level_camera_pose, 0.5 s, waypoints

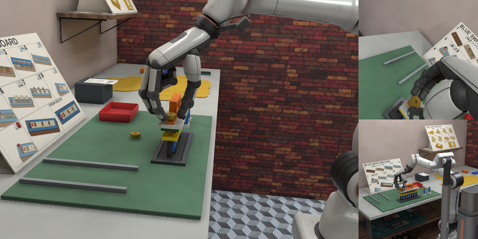R -8 236 800, 1 100 0, -97 0 -25, 24, tips 21 43 176, 33 89 177, 9 89 178, -14 61 79, -31 60 72. Base. Camera 368, 1 30 95, 100 -4 0
R498559450501600500403500475024t500500500i500500500m500500500r500500500l500500500 B500500500

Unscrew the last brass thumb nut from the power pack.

R498559450501600501407500537026t501499500i500501501m500501500r500497503l501498503
